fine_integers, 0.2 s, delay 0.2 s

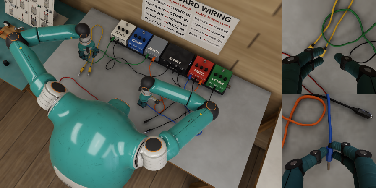R 326 -61 867, 0 0 -100, -99 12 0, 7, tips 0 -12 144, 12 12 146, -12 13 146. L 389 346 921, 0 1 -100, 70 -71 -1, 21, tips 0 20 145, 12 -19 146, -12 -19 147. Base. Camera -135 -241 2087, 37 17 -91, 49 -87 4
32603,-6143,86659,-20864,23477,16,696,0,-1154,14380,1152,1193,14561,-1151,1311,14605,38872,34601,92108,-28950,-11872,-128,2147,0,1982,14530,1152,-1869,14629,-1151,-1881,14653,0,0,0

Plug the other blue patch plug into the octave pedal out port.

35776,-11771,90811,-16426,26923,396,0,0,-137,13934,1151,381,14240,-1151,400,14276,36109,35683,91828,-30894,-5311,44,2191,0,2011,14539,1152,-1873,14628,-1152,-1899,14609,-7,19,0
